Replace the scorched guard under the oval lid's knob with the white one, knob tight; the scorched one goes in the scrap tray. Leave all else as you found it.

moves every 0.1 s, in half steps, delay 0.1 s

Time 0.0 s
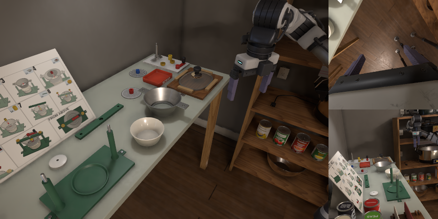C537 R566589387500600500592500538110e624554452

hold
B501501501
B503505502
B506510504
B510516506
B513521508
B516526510
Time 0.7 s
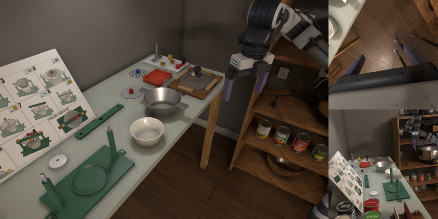C537 R560589386500600500592500540110e615554452

B519529512
B521533513
B522536514
B524539516
B526542517
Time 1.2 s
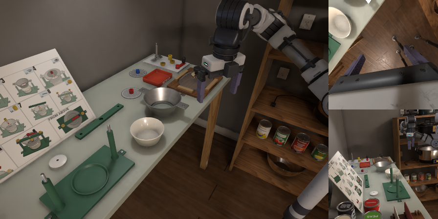C537 R537589383500600500590500544110e588554451

B527543517
B527544517
B527544518
B527544518
B526543517
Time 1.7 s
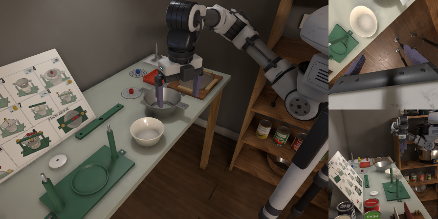C537 R507589377500600500587500550110e553554448

B525541516
B524539515
B523536514
B521533513
B518529512
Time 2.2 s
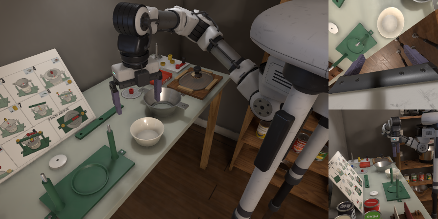C537 R480589370501600500584500555110e523554444

B515525510
B512520508
B510515506
B507510504
hold
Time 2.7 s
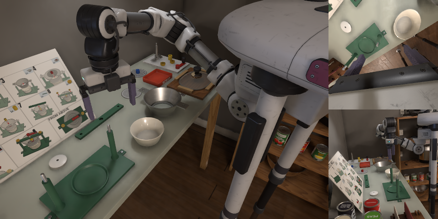C537 R466589365500600500582500557110e508554441

hold
hold
hold
hold
hold
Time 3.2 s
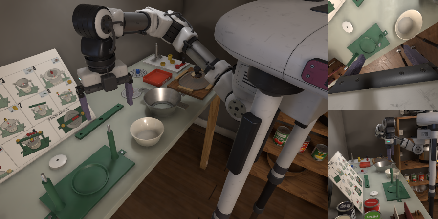C537 R465589365500600500582500557110e508554441

R511502517500508500460
R520504535500518500460
R532506553500528500460
R539506563500534500500
R542508568500536500463
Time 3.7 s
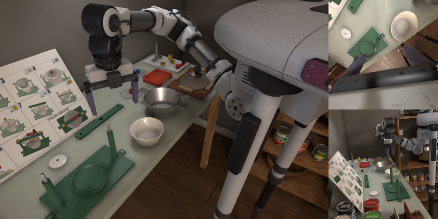C537 R470590373500600500590500544096e518554450

R543508570499536498500
R543508570501536497500
R541508571502538499500
R543508570500538500500
R543508570500536500500
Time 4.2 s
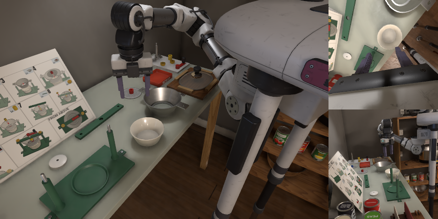C537 R482592392500600500599500511066e538556462

R543506570502536499500
R541506571501538497500
R541508571499538498500
R544508572500536500500
R544508572502536499500
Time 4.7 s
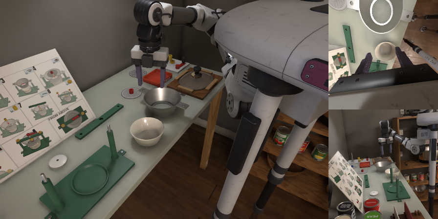C537 R493594411500600499597500477066e561559469

R543506570502538499500
R543508570500538500500
R543508570500536500500
R543508570500536500500e588504488
R541506571502538499500e594482474
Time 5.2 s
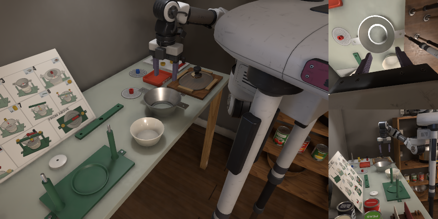C537 R505596429500600499584500446066e585563469

R544506572502538499500e586484471
R543506570500536500500e573500476
R543508570500536500500
R542508573500538500500
R544506572502538499500
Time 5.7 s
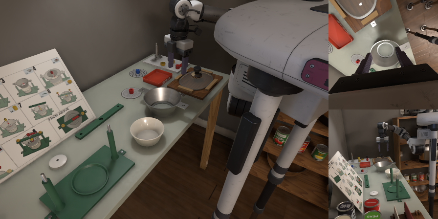C537 R517598448500600500560500420066e605564462

R543508570502536499500
R543508570500536500500
R541508571500538500500
R543506570502538499500e539480466
R543506570502536499500e536468461
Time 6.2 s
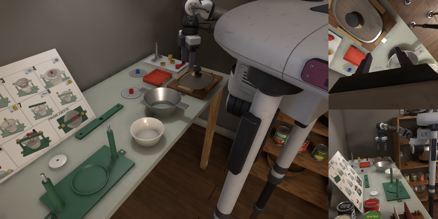C537 R529600467500600499530499404066e616564456

R543506570502536499500e528482472
R541508571501536502500e520498483
R539508567500536500500
R539506563502534499500
R529504548502526499500
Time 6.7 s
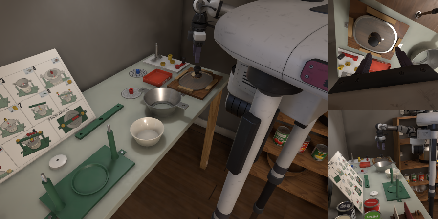C537 R540602485500600499496499400066e622562451

R521502532500516500500
R511500517500508500500
hold
hold
hold
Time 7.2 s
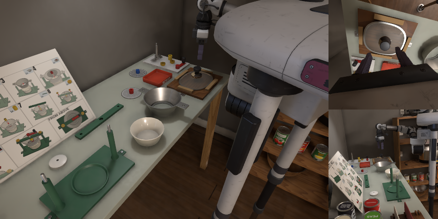C537 R544603491500600500485500401066e622562450

hold
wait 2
R497518499
R494538497
R493558495
R493566495
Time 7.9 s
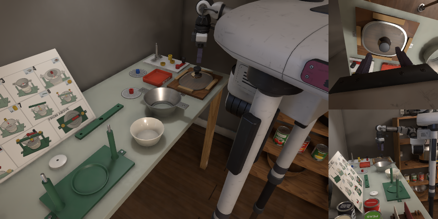C537 R543610491500600500486500401066e623565451

R494562497
R497552499
R500542500
R500532500
R500516500
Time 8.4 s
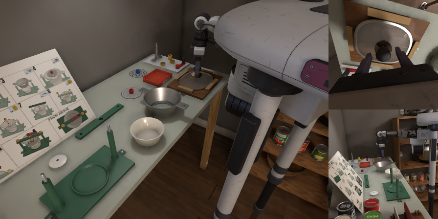C537 R542623490500600500486500401066e624571452

R500506500
hold
R500500500500500500462
hold
hold
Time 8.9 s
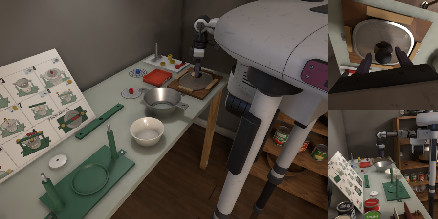C537 R542624490500600500486500401059e624572452

hold
hold
hold
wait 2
R500500500500472500500
R500500500500442500500
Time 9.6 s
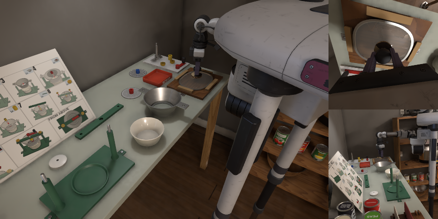C537 R542624490500600500488500401038e624572452

R500500500500420500500
R500500500500408500500
R501500502500402500500
R500500500500400500500
R500500500500400500500e500516504
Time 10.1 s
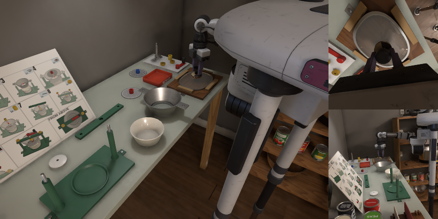C537 R542624490500600500562500421038e624579454

R500500500500402500500e501490497
R498500501500402500500
R498500501500402500500
R500498500500400500500e501508502
R500498500500400500500e502482495
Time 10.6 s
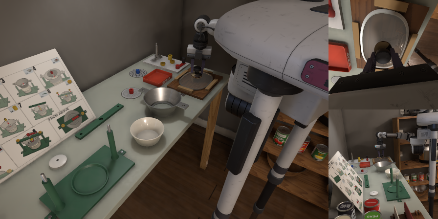C537 R542623490500600500600500501038e624579454

R500498500500402500500
R500498500500404500500
R500498500500414500500
R500498500500428500510
R500500500500458500509
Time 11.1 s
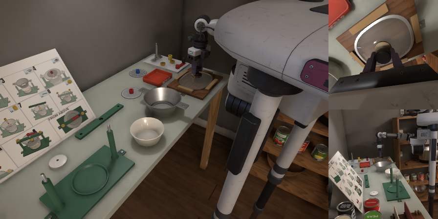C537 R542623490500600500566500575038e624581455

R500500500500484500500
hold
hold
hold
R500500500500506500500
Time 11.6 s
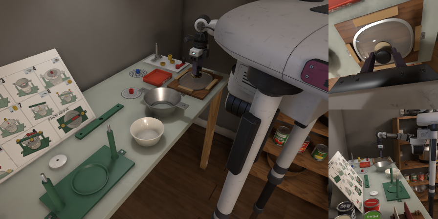C537 R542623490500600500555500583047e624582455

R500500500500532500500
R500500500500562500500
R500500500500586500500e503470492
R499500498500602500500
R500498500500608500500
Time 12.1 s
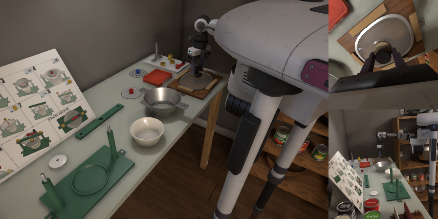C537 R542623490500600500588500547047e624576454

R500500500501608502500
R500500500501608502500
R500500500500610500500
R500500500500610500500
R500498500500608500500
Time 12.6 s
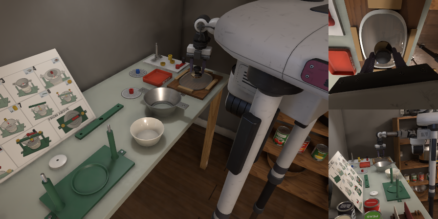C537 R542623490500600500587500450047e624569451

R500498500500608500500
R498500501501608502500e498478492
R500500500501608502500e502502499
R500500500501608502500
R500500500500610500500e500500500
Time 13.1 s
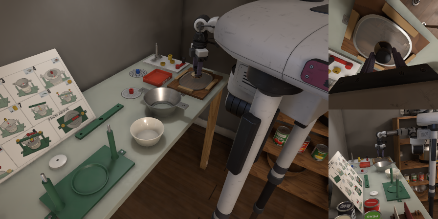C537 R542623490500600500505500400047e623564450

R500500500500610500500e501506502
R500500500498608501500
R500500500501608502500e500500500
R500500500500608500500e501502502
R500502500500608500500e499494498
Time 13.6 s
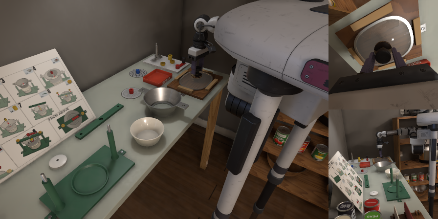C537 R542623490500600500419500442047e623564450

R500500500500610500500e500502500
R500500500500610500500
R500500500500608500500e501504502
R500500500500608500500e501504502
R500500500501608502500e502500499
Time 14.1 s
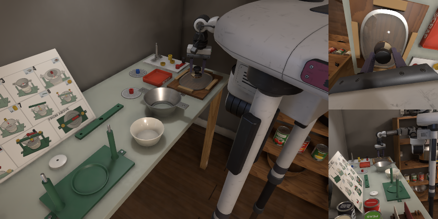C537 R542623490500600500407500537047e623564450

R500500500500610500500e501506502
R500500500498610501500
R500500500498606501500
R500498500500594500500e495472491
R500500500500578500500
